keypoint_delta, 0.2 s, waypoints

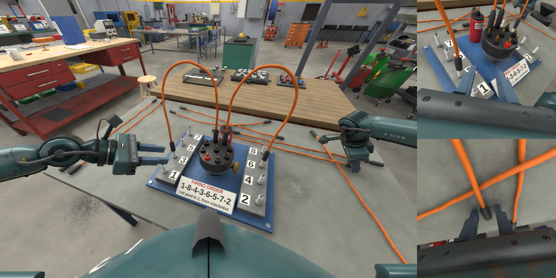R 571 450 330, 46 87 -18, 37 0 93, 30. L -140 321 275, 79 50 36, 42 -1 -91, 40. Base. Head 0 43. Camera 466, 0 68 73, 100 0 0

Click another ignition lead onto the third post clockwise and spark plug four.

R500501500511500527490500474 L500500500 B500500500 E500500
